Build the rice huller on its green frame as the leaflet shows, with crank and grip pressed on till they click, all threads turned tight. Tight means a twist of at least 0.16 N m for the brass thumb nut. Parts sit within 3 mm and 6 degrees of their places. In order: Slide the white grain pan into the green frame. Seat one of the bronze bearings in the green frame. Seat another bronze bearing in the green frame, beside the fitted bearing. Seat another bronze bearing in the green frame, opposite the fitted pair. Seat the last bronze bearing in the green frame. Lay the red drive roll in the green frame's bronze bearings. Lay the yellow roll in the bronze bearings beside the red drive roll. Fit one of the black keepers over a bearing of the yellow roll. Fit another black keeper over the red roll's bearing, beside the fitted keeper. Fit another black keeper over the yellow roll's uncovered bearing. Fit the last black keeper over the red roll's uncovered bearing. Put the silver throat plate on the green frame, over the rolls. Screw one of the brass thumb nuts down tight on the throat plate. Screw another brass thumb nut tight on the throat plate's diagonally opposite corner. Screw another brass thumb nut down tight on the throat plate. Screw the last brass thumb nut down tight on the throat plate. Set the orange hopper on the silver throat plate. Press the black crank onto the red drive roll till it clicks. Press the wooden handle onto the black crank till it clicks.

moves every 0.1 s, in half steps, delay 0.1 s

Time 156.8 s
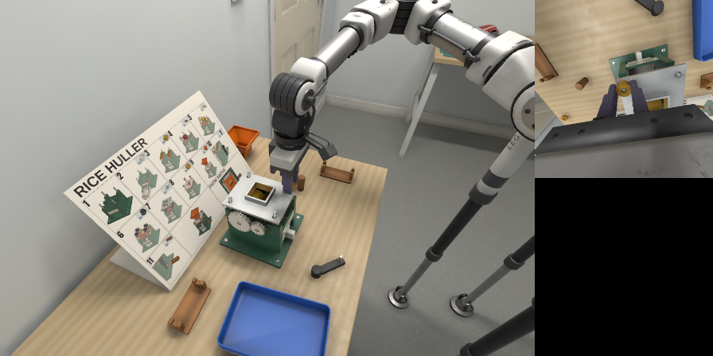C544 R510618364502600499434501425023e572539425

R500500500504602499500
R500500500504596499500
R500500500502564498500
R500498500502528498500
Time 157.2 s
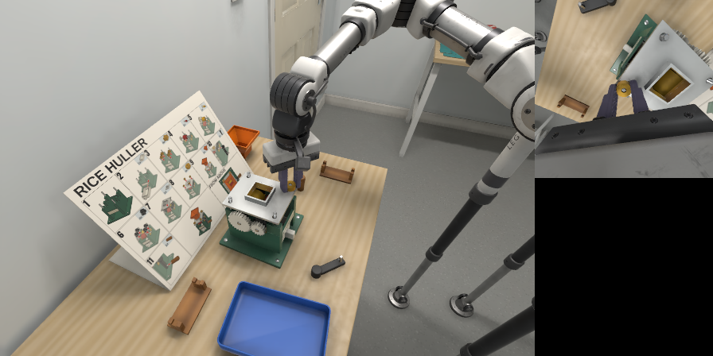C544 R510618364501600500404501473024e571535424

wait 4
R500498502
hold
hold
R502498502500504500510
R502498502500504500508
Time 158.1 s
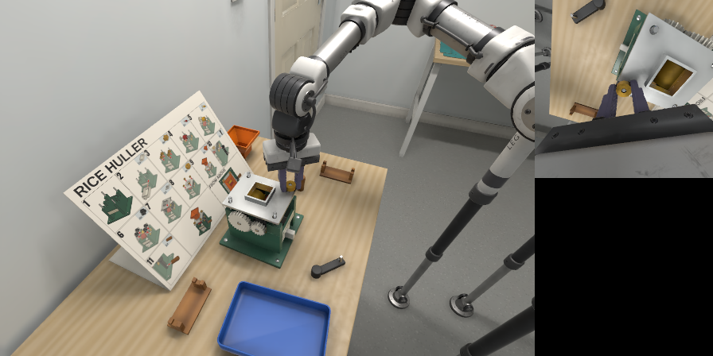C544 R510618364502600500402502479024e571535424

hold
hold
R500498502
hold
